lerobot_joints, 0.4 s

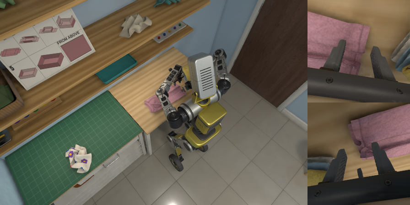R joints 95 45 -127 140 -141 70 -68, 333 -154 824, 41 4 -91, 3 100 5, 46. L joints 68 -15 -78 56 -115 90 65, 430 -144 816, -3 -4 -100, -5 -100 4, 46. Torso joints 377. Base. Camera -327 630 2303, 42 -28 -86, -59 -81 -3
{"right_j1.pos": 95.1, "right_j2.pos": 44.8, "right_j3.pos": -127.3, "right_j4.pos": 140.1, "right_j5.pos": -140.7, "right_j6.pos": 70.2, "right_j7.pos": -68.4, "right_grip.pos": 42, "left_j1.pos": 67.7, "left_j2.pos": -15.0, "left_j3.pos": -78.5, "left_j4.pos": 55.6, "left_j5.pos": -115.0, "left_j6.pos": 89.7, "left_j7.pos": 65.4, "left_grip.pos": 42, "t1.pos": 376.8, "forward.pos": 0.0, "left.pos": 0.0, "turn_left.pos": 0.0}

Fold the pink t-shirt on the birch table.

{"right_j1.pos": 86.5, "right_j2.pos": 45.3, "right_j3.pos": -125.8, "right_j4.pos": 135.6, "right_j5.pos": -146.8, "right_j6.pos": 69.8, "right_j7.pos": -70.1, "right_grip.pos": 42, "left_j1.pos": 65.9, "left_j2.pos": -20.1, "left_j3.pos": -81.7, "left_j4.pos": 47.2, "left_j5.pos": -117.6, "left_j6.pos": 86.2, "left_j7.pos": 63.8, "left_grip.pos": 42, "t1.pos": 376.0, "forward.pos": 0.0, "left.pos": 0.0, "turn_left.pos": 0.0}
